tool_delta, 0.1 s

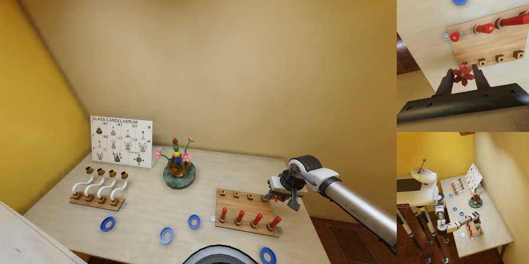R 328 560 269, 0 100 6, -99 -1 16, 42. Base. Camera 1485, 0 62 79, 100 0 0

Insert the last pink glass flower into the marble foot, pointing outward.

R500500496500500500495 B500500500
